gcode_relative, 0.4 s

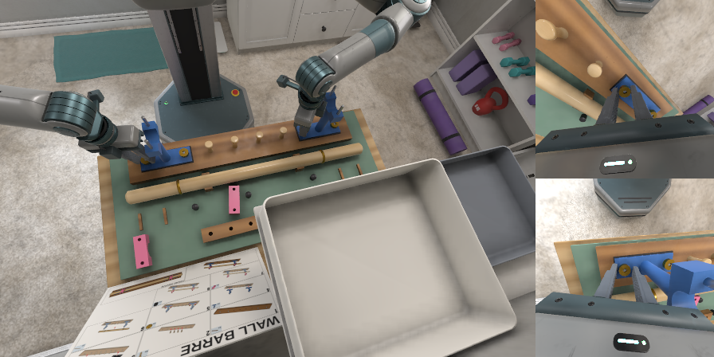R 499 -194 64, -1 17 -99, 21 96 17, 35. L 497 316 65, 0 17 -98, -81 57 10, 28. Base. Camera 838 16 772, -27 18 -95, 25 96 11

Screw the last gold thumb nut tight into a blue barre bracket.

T1 G91 G1 X-0.4 Y-0.4 Z-0.1 A-3.3 B-7.7 C46.9 S35.3
T2 G91 G1 X0.1 Y-0.4 Z-0.2 A-3.0 B7.4 C-47.1 S25.3
